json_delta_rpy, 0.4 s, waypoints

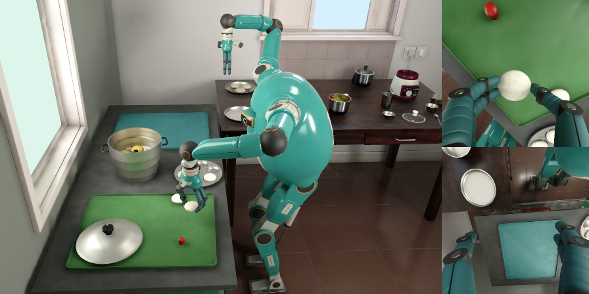R 245 -365 331, 0 0 -100, 0 100 0, 126, tips 0 -75 146, 12 74 147, -12 74 147. L 413 455 76, -1 1 -100, 80 -60 -1, 48, tips 0 33 145, 12 -32 147, -12 -32 146. Base. Camera 369 1680 1046, -4 -86 -51, -100 4 2

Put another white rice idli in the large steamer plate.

{"right": {"position": {"x": 0.0, "y": 0.0, "z": 0.1}}, "left": {"position": {"x": -14.4, "y": -145.5, "z": 7.1}, "rotation": {"roll": -0.4, "pitch": 0.1, "yaw": -10.1}, "grip": 0.26, "thumb": {"thumb_x": 0.0, "thumb_y": -3.7, "thumb_z": -0.7}, "index": {"index_x": 0.0, "index_y": 2.5, "index_z": -0.6}, "middle": {"middle_x": 0.0, "middle_y": 2.6, "middle_z": -0.5}}}
